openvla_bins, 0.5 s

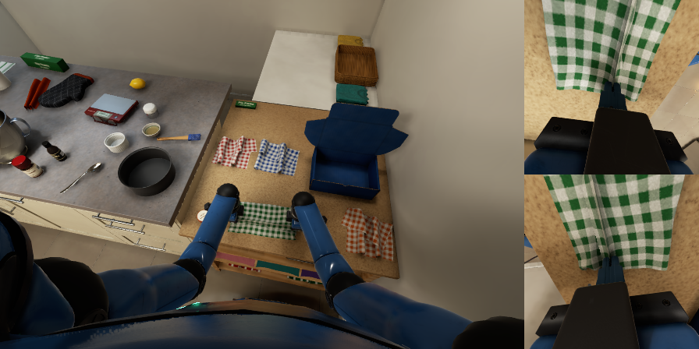R 141 219 974, 0 56 83, 12 -82 55, 2. L -118 191 991, 0 55 83, -12 83 -55, 2. Base. Head 7 56. Camera 948, 0 -56 -83

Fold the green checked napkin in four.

128 129 130 128 128 128 4 128 129 130 128 128 128 3 128 128 128 128 128
